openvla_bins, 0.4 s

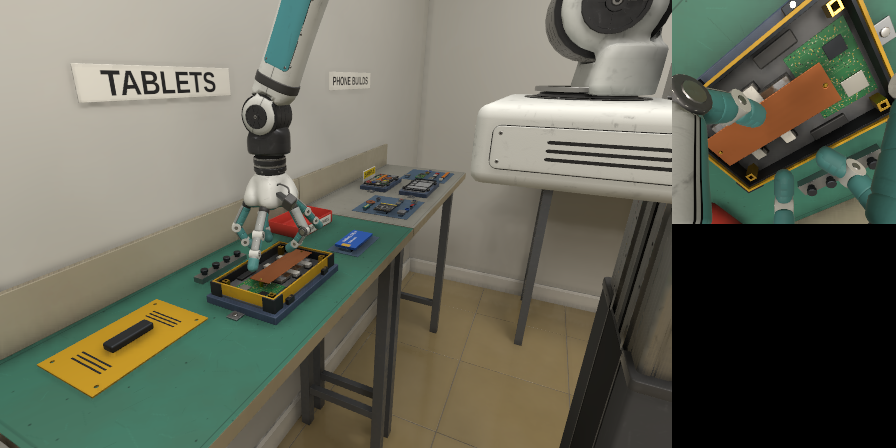R -122 43 781, 0 94 35, -89 -16 43, 55, tips 0 -35 137, 112 -37 129, 21 29 137, -21 29 137, -112 -36 129. Base. Camera 401, 1 -94 -35

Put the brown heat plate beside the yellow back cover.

135 136 144 128 128 128 90 128 128 128 128 128 128 128 128 128 128 128 128 128 128 128 128 128 128
